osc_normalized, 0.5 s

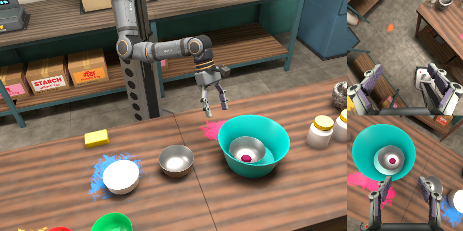R 583 -425 211, 43 -30 -85, -34 -93 16, 68. L 388 329 511, 39 14 -91, 11 -99 -11, 106. Camera 911 -1160 913, -43 61 -67, 85 52 -8

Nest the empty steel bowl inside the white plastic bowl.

[-0.275, -0.320, -0.379, -0.043, -0.139, -0.481, 0.07, 0.000, 0.000, 0.000, 0.000, 0.000, 0.000, -1.00]
